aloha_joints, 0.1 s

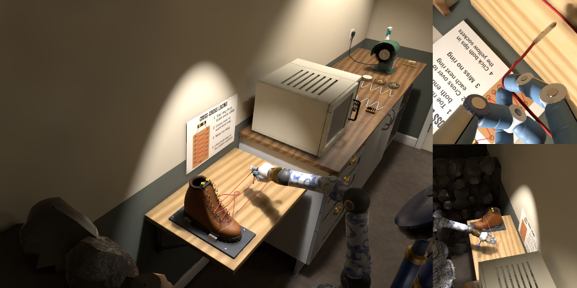R joints 37 12 16 101 -68 13 -45, 629 -284 937, 75 -48 -46, 34 87 -37, 14, tips 0 27 100, 8 3 147, -8 4 147. Torso joints 257. Base. Camera 121 1125 2038, 38 -75 -54, -87 -48 5
[0.654, 0.202, 0.288, 1.763, -1.181, 0.220, -0.782, 0.10, 0.000, 0.027, 0.100, 0.008, 0.003, 0.147, -0.008, 0.004, 0.147, 0.257, 0.000, 0.000, 0.000]

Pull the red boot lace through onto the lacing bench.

[0.753, 0.233, 0.330, 1.728, -1.069, 0.183, -0.935, 0.07, 0.000, 0.027, 0.098, 0.005, 0.003, 0.146, -0.006, 0.003, 0.146, 0.257, 0.000, 0.000, 0.000]
